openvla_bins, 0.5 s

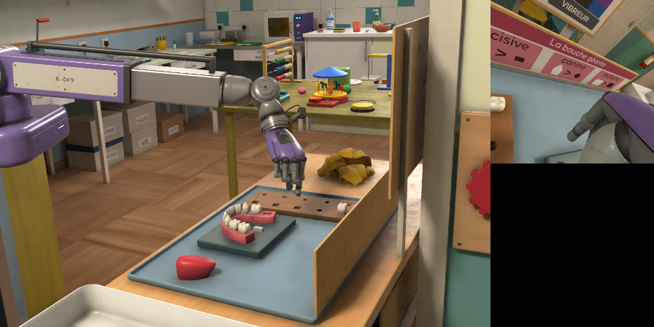R 110 55 1298, 4 95 29, 36 26 -90, 13, tips 15 25 122, 15 70 123, 6 36 87, -8 31 78, -18 32 70. Base. Camera 539, -5 -95 -30

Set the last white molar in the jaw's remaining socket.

174 125 135 125 61 107 33 128 128 128 128 128 128 128 128 128 128 128 128 128 128 128 128 128 128
